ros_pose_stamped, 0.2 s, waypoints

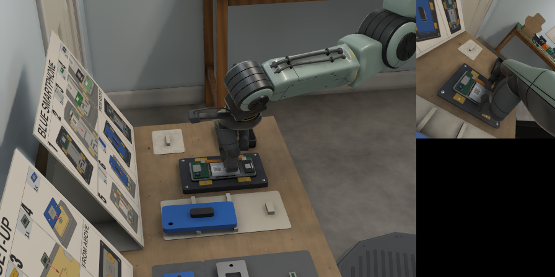R 516 283 25, -2 8 -100, 32 -94 -8, 7, tips 22 38 128, 23 76 133, 8 53 89, -13 48 79. Base. Camera 336 1304 756, 18 -82 -54, -98 -20 -2
pose: {position: {x: 0.5163, y: 0.2825, z: 0.0247}, orientation: {x: -0.986, y: -0.161, z: 0.004, w: 0.042}}
gripper: {position: 0.0071}
thumb: {thumb_x: 0.0218, thumb_y: 0.0379, thumb_z: 0.1283}
index: {index_x: 0.0234, index_y: 0.0756, index_z: 0.1331}
middle: {middle_x: 0.0079, middle_y: 0.0526, middle_z: 0.0894}
ring: {ring_x: -0.0134, ring_y: 0.0479, ring_z: 0.0792}
base: {forward: 0.0000, left: 0.0000, turn_left: 0.000}

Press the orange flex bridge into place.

pose: {position: {x: 0.5158, y: 0.2818, z: 0.0256}, orientation: {x: -0.986, y: -0.161, z: 0.007, w: 0.044}}
gripper: {position: 0.0076}
thumb: {thumb_x: 0.0217, thumb_y: 0.0379, thumb_z: 0.1283}
index: {index_x: 0.0233, index_y: 0.0767, index_z: 0.1338}
middle: {middle_x: 0.0079, middle_y: 0.0527, middle_z: 0.0895}
ring: {ring_x: -0.0134, ring_y: 0.0481, ring_z: 0.0785}
